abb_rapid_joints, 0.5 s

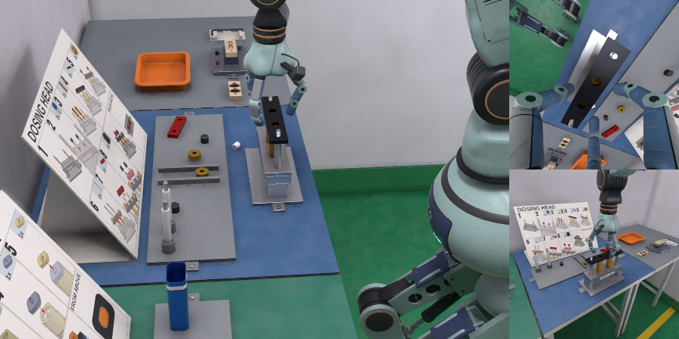R joints 9 5 113 2 52 -13, 384 -66 152, -1 0 -100, 100 4 -1, 66, tips 0 -41 146, 35 20 146, -35 20 146. Torso joints 202. Camera 457 1102 811, -3 -82 -56, -100 3 1
MoveAbsJ [9.4,5.0,113.3,1.7,52.1,-12.8], vmax, fine, tool0;
g_MoveTo 65.6;
Set_thumb [0.0,-41.5,146.4];
Set_index [34.9,20.1,146.3];
Set_middle [-35.1,20.3,146.0];
Set_torso [201.7];

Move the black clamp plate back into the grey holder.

MoveAbsJ [9.4,6.3,114.4,1.8,49.7,-12.9], vmax, fine, tool0;
g_MoveTo 65.9;
Set_thumb [0.0,-41.3,146.4];
Set_index [35.3,20.2,146.3];
Set_middle [-35.5,20.5,146.0];
